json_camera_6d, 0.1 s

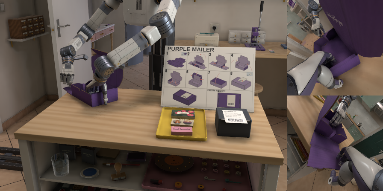R -414 -43 1697, -6 98 19, 25 19 -95, 25, tips 17 19 106, 16 75 108, 6 44 74, -10 40 66, -21 39 59. L -207 23 1464, 9 93 37, 62 24 -75, 62, tips 15 -8 124, 21 -86 125, 4 -83 123, -13 -86 122, -28 -88 109. Base. Camera 541, -1 -94 -34
{"right": {"position": [-0.414, -0.043, 1.697], "rotation": [0.968, 0.009, 0.252, 0.246, 0.195, -0.950], "gripper": 0.025, "thumb": [0.017, 0.019, 0.106], "index": [0.016, 0.075, 0.108], "middle": [0.006, 0.044, 0.074], "ring": [-0.010, 0.040, 0.066], "little": [-0.021, 0.039, 0.059]}, "left": {"position": [-0.207, 0.023, 1.464], "rotation": [0.778, -0.294, 0.556, 0.622, 0.238, -0.745], "gripper": 0.062, "thumb": [0.015, -0.008, 0.124], "index": [0.021, -0.086, 0.125], "middle": [0.004, -0.083, 0.123], "ring": [-0.013, -0.086, 0.122], "little": [-0.028, -0.088, 0.109]}, "base": [0.000, 0.000, 0.000]}

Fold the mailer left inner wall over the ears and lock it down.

{"right": {"position": [-0.412, -0.035, 1.690], "rotation": [0.968, 0.005, 0.251, 0.245, 0.199, -0.949], "gripper": 0.026, "thumb": [0.017, 0.019, 0.106], "index": [0.016, 0.076, 0.108], "middle": [0.006, 0.043, 0.074], "ring": [-0.010, 0.040, 0.067], "little": [-0.021, 0.039, 0.059]}, "left": {"position": [-0.206, 0.043, 1.469], "rotation": [0.772, -0.312, 0.553, 0.622, 0.194, -0.759], "gripper": 0.070, "thumb": [0.015, -0.008, 0.124], "index": [0.020, -0.080, 0.125], "middle": [0.000, -0.106, 0.126], "ring": [-0.013, -0.086, 0.122], "little": [-0.028, -0.088, 0.109]}, "base": [0.000, 0.000, -0.001]}
